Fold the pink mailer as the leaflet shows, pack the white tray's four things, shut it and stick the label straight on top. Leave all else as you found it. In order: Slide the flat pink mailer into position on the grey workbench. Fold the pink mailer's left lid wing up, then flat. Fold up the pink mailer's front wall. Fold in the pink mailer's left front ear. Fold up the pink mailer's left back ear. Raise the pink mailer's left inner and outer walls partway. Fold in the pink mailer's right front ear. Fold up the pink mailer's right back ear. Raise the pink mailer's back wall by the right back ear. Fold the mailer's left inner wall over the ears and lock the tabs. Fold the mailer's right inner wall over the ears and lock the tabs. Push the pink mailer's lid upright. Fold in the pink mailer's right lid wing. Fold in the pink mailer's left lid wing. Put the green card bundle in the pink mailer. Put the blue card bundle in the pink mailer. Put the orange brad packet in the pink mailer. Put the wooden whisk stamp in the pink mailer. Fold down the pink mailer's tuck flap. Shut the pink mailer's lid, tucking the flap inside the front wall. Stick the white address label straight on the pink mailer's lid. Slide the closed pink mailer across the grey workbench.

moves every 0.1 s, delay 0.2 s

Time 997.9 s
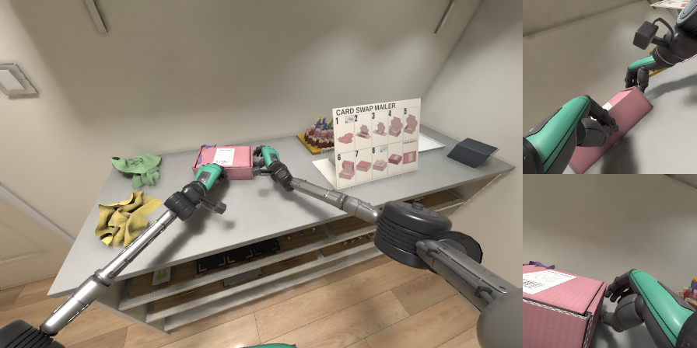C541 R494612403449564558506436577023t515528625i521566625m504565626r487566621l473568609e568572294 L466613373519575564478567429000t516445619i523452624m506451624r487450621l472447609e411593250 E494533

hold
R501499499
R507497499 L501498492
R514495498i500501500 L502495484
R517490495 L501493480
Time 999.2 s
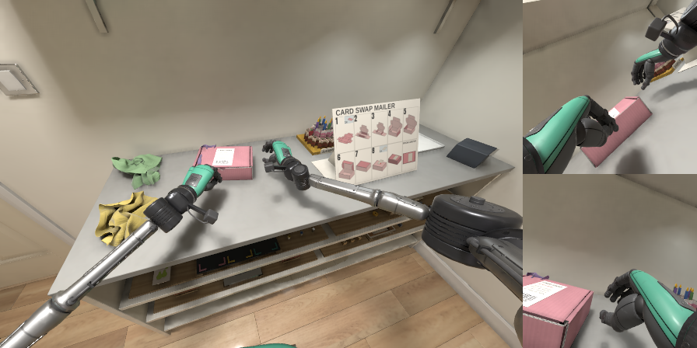C541 R504601395449564558506436576023t515528625i521566625m504565626r487566621l473568609e586564292 L464602358519575564479567429000t516445619i523452624m506451624r487449621l472447609e402591240 E494533

hold
L499499499
R500498500
R500499500
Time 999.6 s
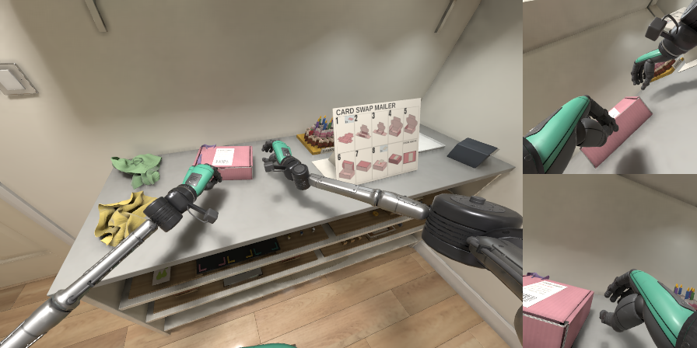C541 R504601395449564558506436576023t515528625i521566625m504565626r487566621l473568609e586564292 L464602358518575564478567429000t516445619i523452624m506451624r487449621l472447609e402591241 E494533

hold
hold
hold
R505484487t500496500i500504500m500505500r500505500l500504500 L496483486t504481488i496516492m498507496r500496502l499497501
R511469474t500490500i500510500m500511500r500510500l500510500 L491467473t500510504i499493502m498487503r499477505l497485503
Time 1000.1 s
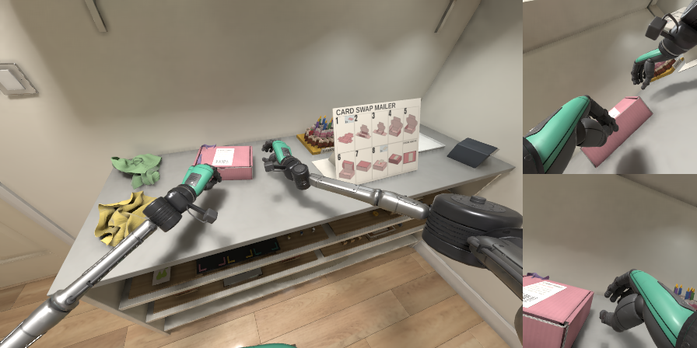C541 R504601395449564558506436576023t515528625i521566625m504565626r487566621l473568609e586564292 L464602358519575564478567429000t516445619i523452624m506451624r487449621l472447609e402591240 E494533

R515462466t500485500i500514500m500515500r500513500l500515500 L487457466499499500500t499546508i501461504m499455504r498456503l497464499
R515465464t500483500i500516500m500516500r500516500l500517500 L484459468497499500500t500561507i499446501m499450503r500454498l501455492
R517469463t500483500i500517500m500517500r500517500l500515498 L475460473494497501500t501559503i499457500m500462500r502470496
R520473460t500483500i500517500m500517500r500517500l500513496 L467463477491496502500t501531495i498477495m501480496r502486496e463452490
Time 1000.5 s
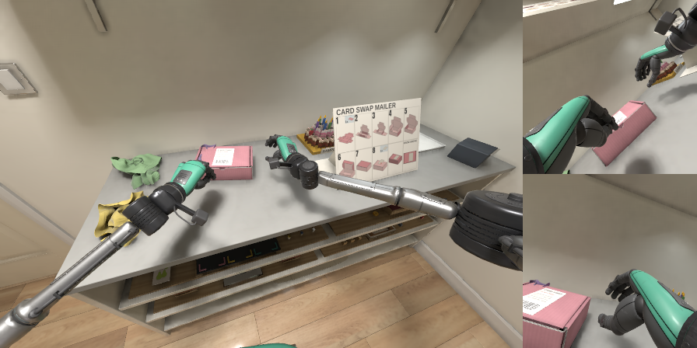C541 R508589385450564558506436576048t515516625i521578625m504578626r487578621l473582609e599556287 L460589348518575564479566428025t514467626i523430629m504424629r486415626l468420611e391583234 E494533

R522477457t500483499i500516500m500517500r500516500l500509496 L461464479489495503500l501495497
R524479456t500486498i500510499m500514499r500514500l499512494e532479468 L459465480488495503500
R524480455i500507498e530474466 L461468482488495503500t500502500m500499500r500499500
R524481456i500504499e527472464 L465471484489495502500
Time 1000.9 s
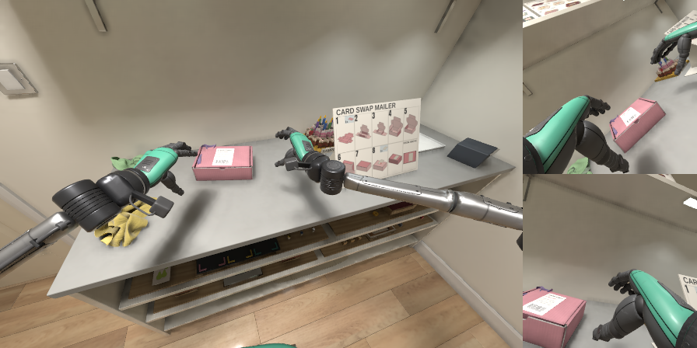C541 R517578368450564558506436576093t515493624i521601625m504601626r487600622l473597606e613548275 L446575338512583555482556419096t515511623i521395624m504394625r488394621l472396603e377562229 E494533

R522483460e523474464 L473477488492496502500
R519486466e519481465 L481484491494498502500
R514489474e514487471 L489491496496499501500
R509492481e509490479
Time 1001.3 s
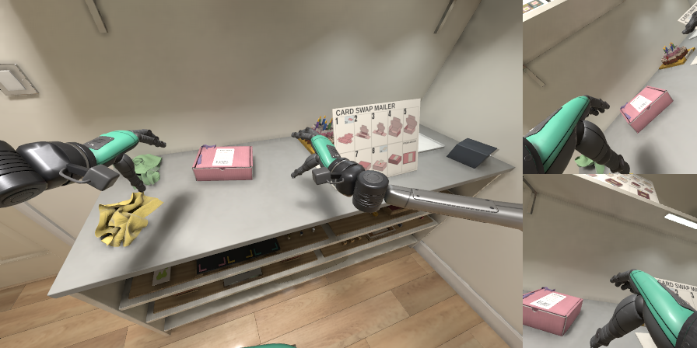C541 R526571351450564558506435576096t515488623i521606624m504606625r487606622l473601604e622539261 L432565332507590544486544411096t515512623i521394624m504394625r488393622l472395602e372544223 E494533

R505496490
R502498497
hold
R500500500500500501500
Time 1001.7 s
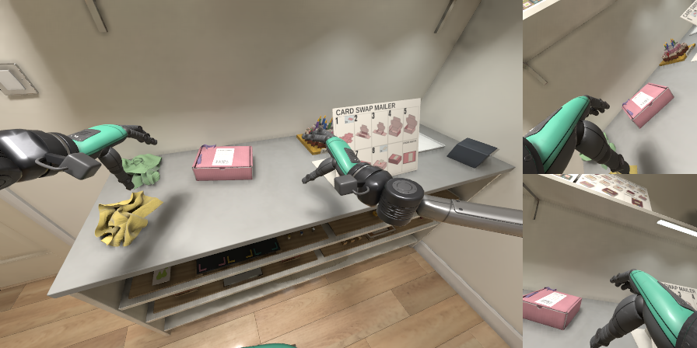C541 R530568344450564558506436576096t515488623i521606624m504606625r487606622l473601604e625536255 L430563332506591542486542410096t515512623i521394624m504394625r488393622l472395602e372543223 E494533

hold
hold
R500499500
hold
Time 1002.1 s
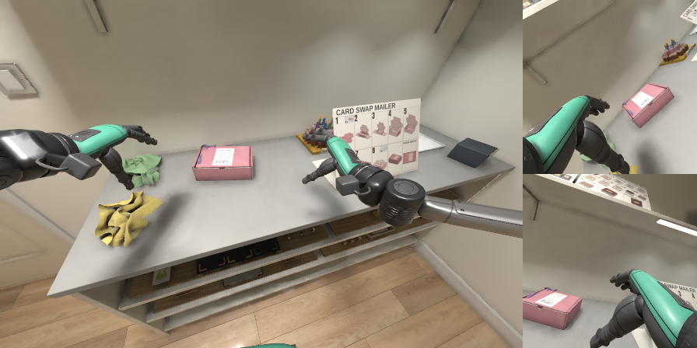C541 R530568344449564558507436576096t515488623i521606624m504606625r487606622l473601604e625536255 L430563332506591541486542410096t515512623i521394624m504394625r488393622l472395602e372543223 E494533

hold
L500501500
hold
hold
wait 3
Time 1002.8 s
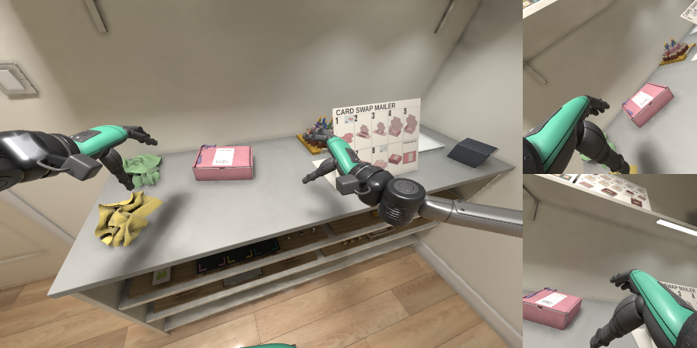C541 R530568344449564558507436576096t515488623i521606624m504606625r487606622l473601604e625536255 L430564332506591541486542410096t515512623i521394624m504394625r488393622l472395602e372543223 E494533

hold
hold
hold
hold
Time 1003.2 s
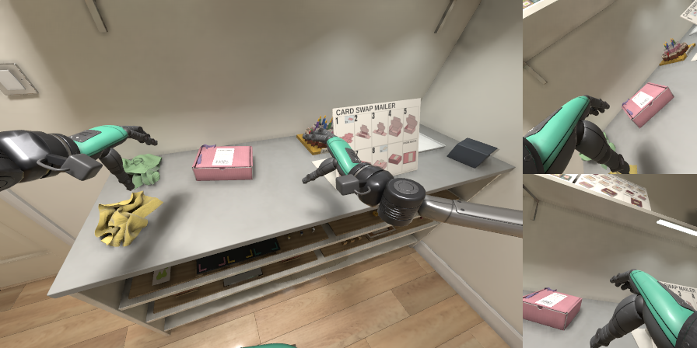C541 R530568344449564558507436576096t515488623i521606624m504606625r487606622l473601604e625536255 L430564332506591541486542410096t515512623i521394624m504394625r488393622l472395602e372543223 E494533

hold
hold
hold
hold
